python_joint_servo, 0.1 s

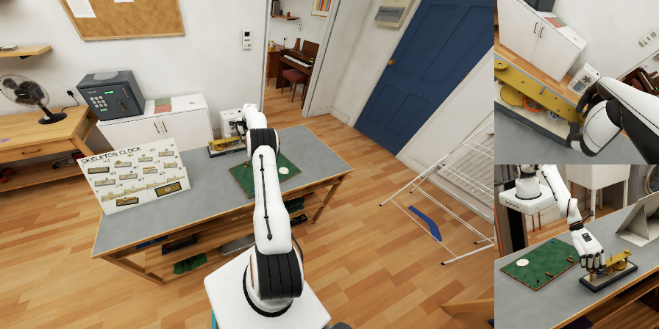R joints 27 60 49 5 41 -35, 844 -337 85, 0 0 -100, 98 -22 0, 12, tips 24 42 155, 26 89 156, 9 62 106, -14 57 94, -31 55 85. Torso joints 535. Camera 13 116 783, 60 -36 -72, -52 -86 0
arm.servo_j([0.472, 1.050, 0.860, 0.079, 0.718, -0.606])
arm.gripper.move(0.012)
arm.move_thumb(0.024, 0.042, 0.155)
arm.move_index(0.026, 0.089, 0.156)
arm.move_middle(0.009, 0.062, 0.106)
arm.move_ring(-0.014, 0.057, 0.094)
arm.move_little(-0.031, 0.055, 0.085)
torso.move(0.535)

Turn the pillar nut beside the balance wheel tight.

arm.servo_j([0.510, 1.051, 0.857, 0.097, 0.723, -0.649])
arm.gripper.move(0.013)
arm.move_thumb(0.025, 0.042, 0.155)
arm.move_index(0.024, 0.092, 0.157)
arm.move_middle(0.009, 0.062, 0.105)
arm.move_little(-0.030, 0.055, 0.085)
